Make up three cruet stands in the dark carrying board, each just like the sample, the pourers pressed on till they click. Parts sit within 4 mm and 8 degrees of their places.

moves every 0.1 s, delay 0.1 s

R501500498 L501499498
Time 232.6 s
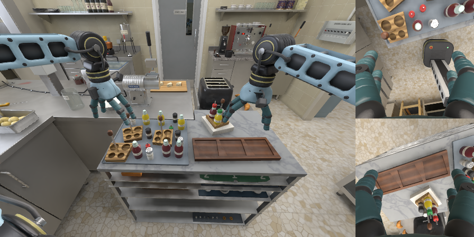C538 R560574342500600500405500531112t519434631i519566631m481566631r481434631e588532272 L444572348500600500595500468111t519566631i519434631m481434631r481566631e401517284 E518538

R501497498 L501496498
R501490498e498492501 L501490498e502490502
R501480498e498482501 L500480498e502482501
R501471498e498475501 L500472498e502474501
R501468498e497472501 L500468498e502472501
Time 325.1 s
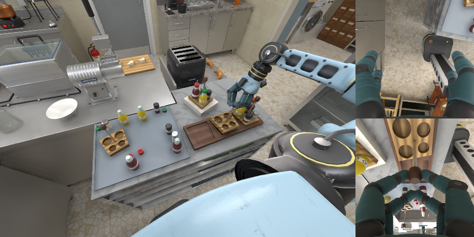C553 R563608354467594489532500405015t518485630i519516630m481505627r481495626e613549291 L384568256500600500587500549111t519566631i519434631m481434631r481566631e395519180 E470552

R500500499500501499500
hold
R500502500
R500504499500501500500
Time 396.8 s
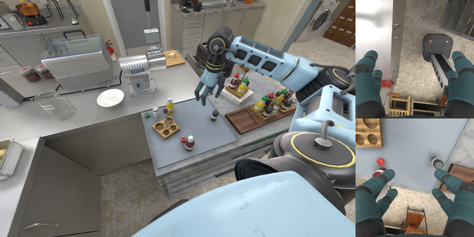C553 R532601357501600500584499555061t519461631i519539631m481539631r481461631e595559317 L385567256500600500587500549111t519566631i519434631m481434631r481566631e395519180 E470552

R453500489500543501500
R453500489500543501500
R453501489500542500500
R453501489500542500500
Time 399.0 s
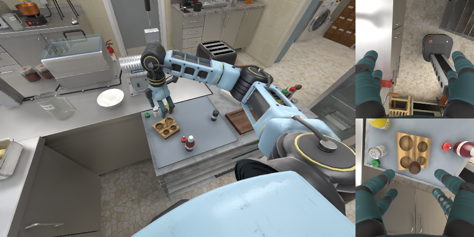C553 R484608348500600500564500423061t519461631i519539631m481539631r481461631e557567333 L385567256500600500587500549111t519566631i519434631m481434631r481566631e395519180 E470552

hold
hold
R502508499t500512500i500488500m500488500r500512500
R502516499
R502520499t500512500i500488500m500488500r500512500
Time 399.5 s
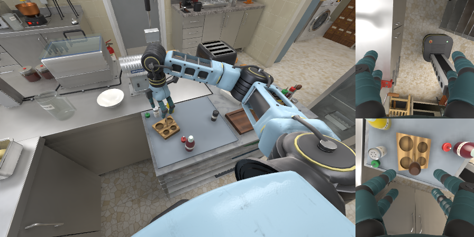C553 R484609348500600500564500423052t519467631i519534631m481535631r481466631e558567333 L385567256500600500587500549111t519566631i519434631m481434631r481566631e395519180 E470552

R501517499t500512500i500488500m500488500r500512500
R501510499501500500500t500512500i500488500m500488500r500513500
Rt500508500i500491500r500509500
Rt500510496i500485495m500485495r500515495
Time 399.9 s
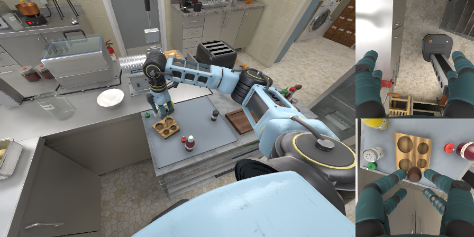C553 R484614348500600500564500423021t519482631i519519631m481519631r481481631e558570333 L385567256500600500587500549111t519566631i519434631m481434631r481566631e395519180 E470552

Rt500520490i500470484m500470484r500530484
Rt500529483i500458471m500460472r500540471
R501498499t500529483i500457469m500467475r500533474
R501494499m500471478r500529477
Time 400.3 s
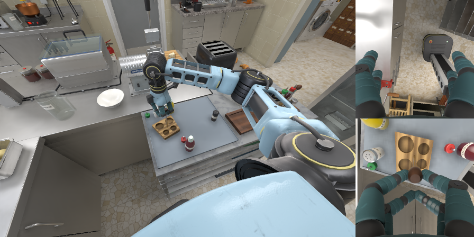C553 R484615348500600500564500423015t519485629i519516630m481505625r481495625e558570333 L385567256500600500587500549111t519566631i519434631m481434631r481566631e395519180 E470552

R503488499t499529483i500457468m500471477r500529477
R510483500i500457467r500530476
R519479502500501500500
R529476504500502500500t500529483
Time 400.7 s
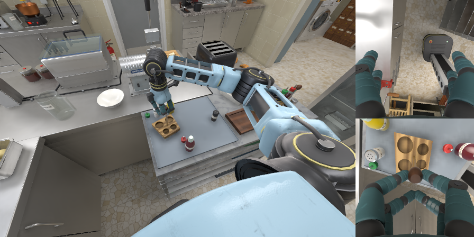C553 R485611348500600500564500423015t518486629i519516630m481505625r481495625e559569333 L385567256500600500587500549111t519566631i519434631m481434631r481566631e396519180 E470552

R537473504500503500500
R547472506500504500500
R557473507500504500500
R566476508500505500500
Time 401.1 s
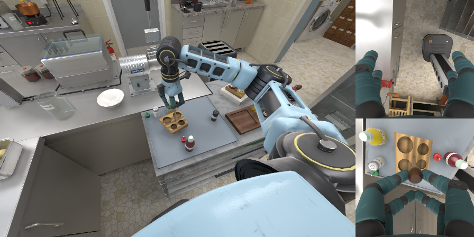C553 R497603349500600501561501421015t518486629i519516630m481505625r481495625e568565331 L385567256500600500587500549111t519566631i519434631m481434631r481566631e395519180 E470552

R571479509500505499500
R573482509499505499500
R574483509499505499500
R574483509499506499500
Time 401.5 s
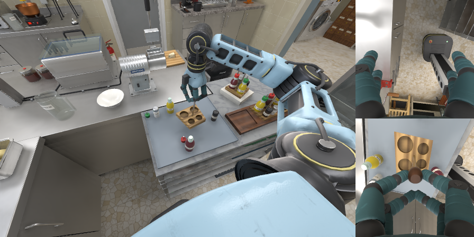C553 R519596352499600500557501418015t518486629i519516630m481505625r481495625e586561324 L385567256500600500587500549111t519566631i519434631m481434631r481566631e395519180 E470552

R574484509500506499500
R573485508500506499500
R573487508500505499500
R573489509500505499500
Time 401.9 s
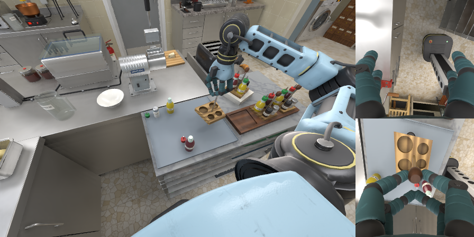C553 R543592355500600500551500414015t518486629i519516630m481505625r481495625e601555312 L385567256500600500587500549111t519566631i519434631m481434631r481566631e395519180 E470552

R573493509500505499500
R573500509500506499500
R571507508501505499500
R565516507501505500500e513492472
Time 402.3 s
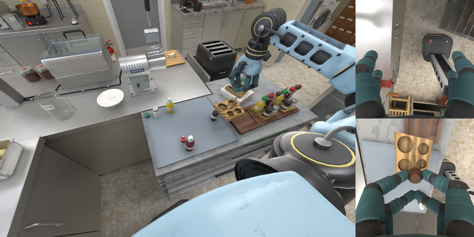C553 R567590359500600500546500411015t518486629i519516630m481505625r481495625e610550299 L384567256500600500587500549111t519566631i519434631m481434631r481566631e395519180 E470552

R559524506
R549529505500503499500
R540531504500502499500
R529530503
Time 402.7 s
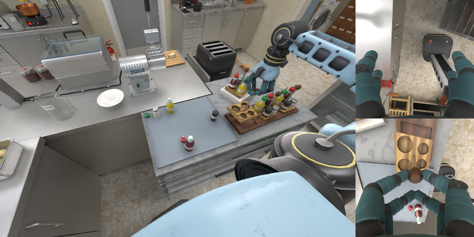C553 R585598361499600500543500410015t518486629i519516630m481505625r481495625e613548290 L384567256500600500587500549111t519566631i519434631m481434631r481566631e395519180 E470552

R520528502501501499500t501528484i499457467
R512523500
R506516499
R502509499
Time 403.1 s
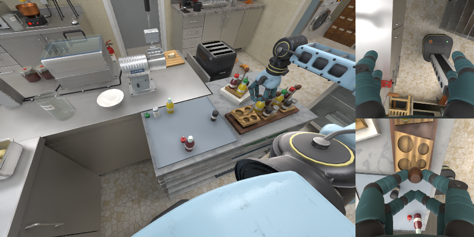C553 R592608362500600500542500409015t519485629i519516630m481505625r481495625e614547289 L384567256500600500587500549111t519566631i519434631m481434631r481566631e395519180 E470552

R500503499
hold
hold
hold
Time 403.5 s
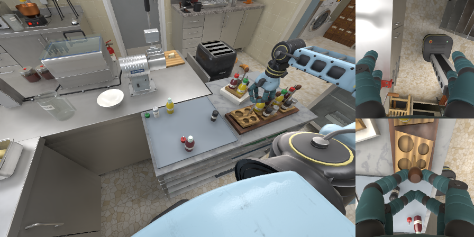C553 R593610362500600500542500409015t520485629i519516630m481505625r481495625e614547289 L384567256500600500587500549111t519566631i519434631m481434631r481566631e395519180 E470552

hold
R498498498
hold
R498498498
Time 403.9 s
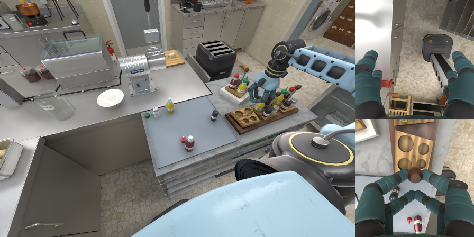C553 R592610362500600500542500409015t520485629i519516630m481505625r481495625e614547289 L384567256500600500587500549111t519566631i519434631m481434631r481566631e395519180 E470552

hold
hold
hold
R500500498500498500500
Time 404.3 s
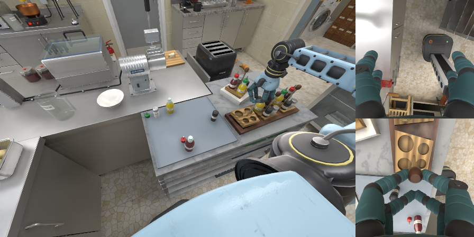C553 R592609362500600500542500409015t520485629i519516630m481505625r481495625e614547289 L384567256500600500587500549111t519566631i519434631m481434631r481566631e395519180 E470552

R500502498500495500500
R500504498500493500500
R500506498
R500506499
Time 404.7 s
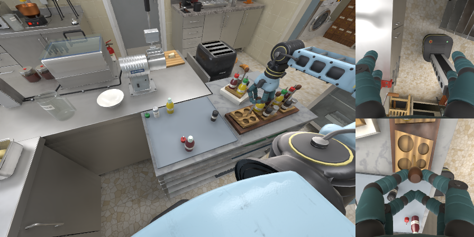C553 R592611362500600500546500411015t520485629i519516630m481505625r481495625e614547289 L384567256500600500587500549111t519566631i519434631m481434631r481566631e395519180 E470552

R500506499t499528484i500457466
R500506498
R500506498
R500504498
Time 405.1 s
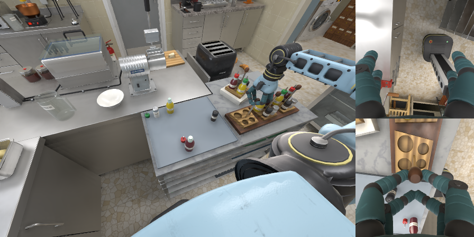C553 R592613362500600500547500412015t519485629i519516630m481505625r481495625e614547289 L384567256500600500587500549111t519566631i519434631m481434631r481566631e395519180 E470552

R500502499501499500500
hold
Ri500456465m500470476r500530475
R500500498500500500500
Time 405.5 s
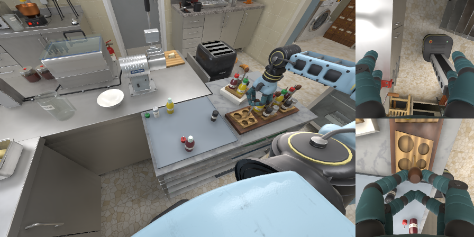C553 R592614362500600500548500412014t519485629i519516630m481505625r481495625e614547289 L384568256500600500587500549111t519566631i519434631m481434631r481566631e395519180 E470552

hold
Rt500524487i500462474m500474481r500526481
Rt500510496i500483493m500489494r500511494
R500499499t500499500i500501500m500501500r500499500
R500498499t500497500i500503500m500503500r500497500
R500496499t500496500i500505500m500504500r500496500
R499489499t500484500i500517500m500519503r500480503
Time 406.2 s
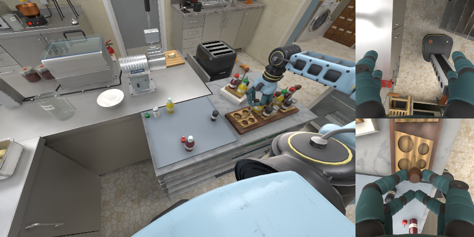C553 R592614362500600500548500412019t519483630i519518630m481507626r481493626e614547289 L384568256500600500587500549111t519566631i519434631m481434631r481566631e395519180 E470552

R498480498500502500500t500469500i500526501m500532505r500468505
R491474499500507500500t500475501i500522501m500531505r500469505
R483473499500514500500t500487500m500522502r500478502
R472485500500523500500t500499500m500512500
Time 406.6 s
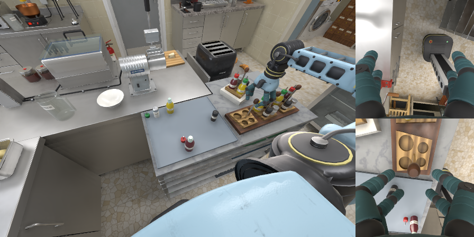C553 R591609362500600500546500411065t519457631i519538631m481532631r481468631e614547289 L384567256500600500587500549111t519566631i519434631m481434631r481566631e395519180 E470552

R465500501500530500500r500494500
R462516501500535500500r500497500
R462526501500537500500
R464531500500538501500
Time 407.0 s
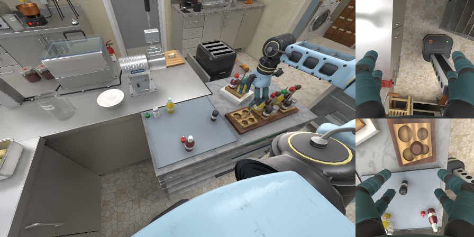C553 R582607363500600500518500402072t519456631i519544631m481543631r481457631e613548293 L384568256500600500587500549111t519566631i519434631m481434631r481566631e395519180 E470552

R466533500500538501500
R467534500500538501500
R467534500500538500500
R467534500501537500500
